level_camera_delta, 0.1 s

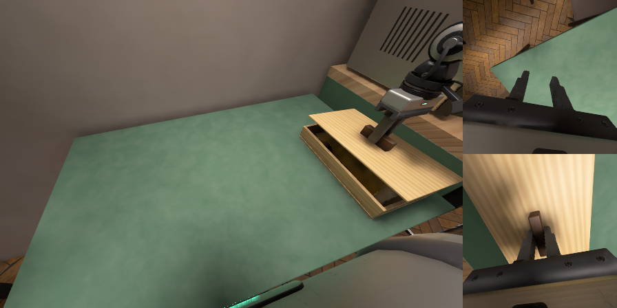R 380 298 322, -7 100 -6, -95 -8 -31, 18. L -402 242 68, 0 100 0, 33 0 94, 40. Base. Head -17 49. Camera 414, 0 75 66, 100 0 0

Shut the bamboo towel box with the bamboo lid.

R500510501500500500482 L500500500 B500500500
